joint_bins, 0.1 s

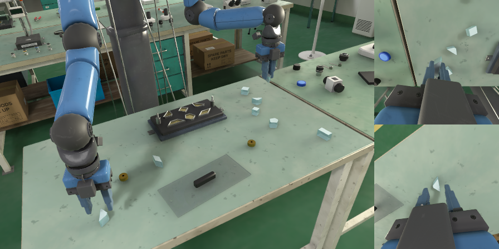R joints 28 24 57 0 -81 0, 512 -449 59, 0 -1 -100, -47 -88 1, 41. L joints 19 -5 104 0 -98 -42, 388 320 107, 0 0 -100, -39 -92 0, 15. Torso joints 819. Base. Camera 1024 -517 596, -68 46 -57, 60 79 -7

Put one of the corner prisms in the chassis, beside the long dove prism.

128 128 128 128 128 128 110 117 124 133 126 128 153 1 128 128 128 128
